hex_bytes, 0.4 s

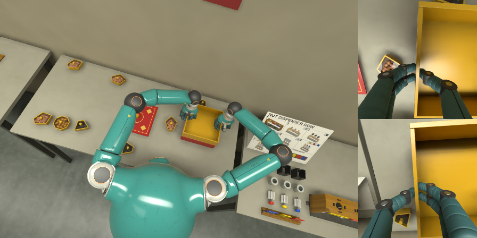R 408 1110 490, 0 100 -2, -97 0 25, 0, tips 0 -10 145, 12 7 146, -12 7 145. L 208 1109 541, 3 100 -1, 97 -3 -25, 0, tips 0 8 145, 12 -9 146, -12 -8 146. Base. Camera 1208, 13 89 43, 99 -14 0

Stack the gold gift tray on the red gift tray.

800800800800800800F5D80067A8D2800946898800930890800800800800800800F608009778C58006C988E8006878CD800800800
